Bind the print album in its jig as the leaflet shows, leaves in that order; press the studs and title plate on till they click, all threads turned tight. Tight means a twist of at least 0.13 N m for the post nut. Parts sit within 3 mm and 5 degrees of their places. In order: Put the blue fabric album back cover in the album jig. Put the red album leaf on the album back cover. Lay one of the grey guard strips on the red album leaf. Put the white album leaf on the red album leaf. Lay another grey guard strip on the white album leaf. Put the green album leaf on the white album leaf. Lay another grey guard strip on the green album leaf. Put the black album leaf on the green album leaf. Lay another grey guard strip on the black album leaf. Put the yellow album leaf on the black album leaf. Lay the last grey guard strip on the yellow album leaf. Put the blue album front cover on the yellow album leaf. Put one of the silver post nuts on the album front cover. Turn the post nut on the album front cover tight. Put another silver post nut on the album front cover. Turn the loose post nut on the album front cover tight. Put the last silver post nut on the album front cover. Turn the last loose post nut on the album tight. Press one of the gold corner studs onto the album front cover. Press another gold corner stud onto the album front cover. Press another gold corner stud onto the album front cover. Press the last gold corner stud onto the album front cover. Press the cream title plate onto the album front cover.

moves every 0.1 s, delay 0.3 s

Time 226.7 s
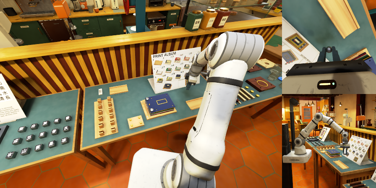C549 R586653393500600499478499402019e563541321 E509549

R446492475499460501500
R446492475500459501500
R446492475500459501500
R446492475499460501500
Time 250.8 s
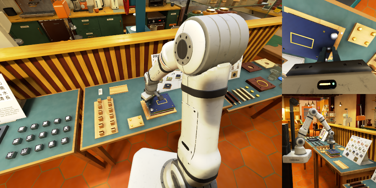C549 R517658360500600499416500446019e532528302 E509549

R500500500500559500500
R500500500500559500500
R500500500500559500500
R500500500500559500500
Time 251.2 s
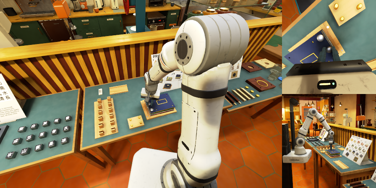C549 R517658360500600499405501531019e532528302 E509549

R500500500500560500500
R500500500500560500500
R500500500500559500500
R500500500500559499500
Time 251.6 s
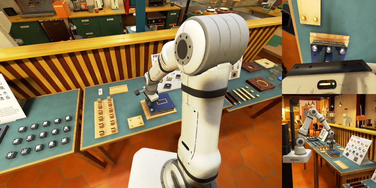C549 R517658360500600499465501594019e532528302 E509549

R500500500500559499500
R500500500500555500500
R500500500501534500500
R500500500501512500500
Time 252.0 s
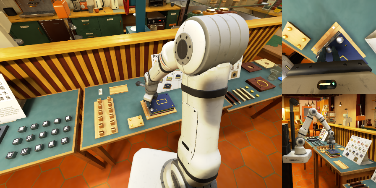C549 R517658360500600499552501586019e532528302 E509549

R500500500500502500500
hold
hold
R500500500500500500510
